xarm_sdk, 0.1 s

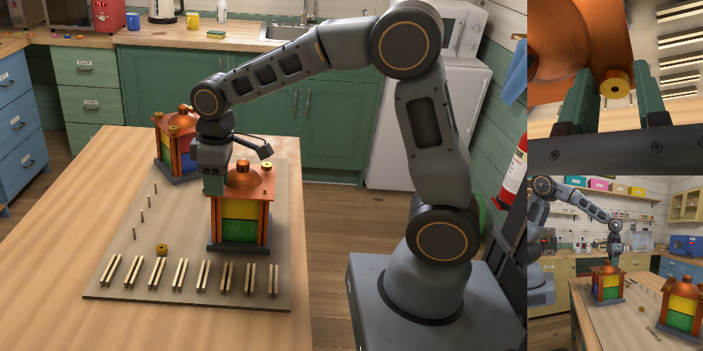R 465 -142 176, 0 0 -100, 6 100 0, 33. Base. Camera 363 598 649, 1 -86 -52, -100 -4 5
arm.set_servo_cartesian([465.2, -142.2, 176.2, -179.9, 0.1, 176.5])
arm.set_gripper_position(302)
base.move(0.0, 0.0, 0.0)

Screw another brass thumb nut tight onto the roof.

arm.set_servo_cartesian([465.2, -142.2, 177.2, -179.9, 0.1, 188.5])
arm.set_gripper_position(347)
